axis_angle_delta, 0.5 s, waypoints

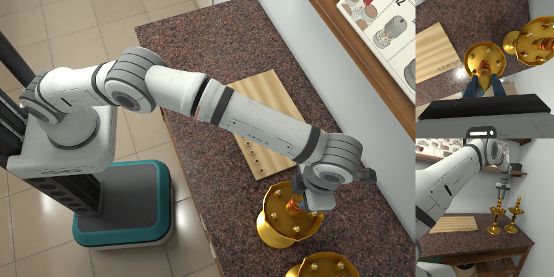R 677 -321 339, -1 0 -100, -2 -100 0, 30. Base. Camera 456 -515 1060, 2 45 -89, 100 -8 -2

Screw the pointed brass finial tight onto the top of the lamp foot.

position: 0.1 0.1 0.1; rotation: 0.00 0.00 1.00 64.5; gripper: 4.5
base: 0.0 0.0 0.0
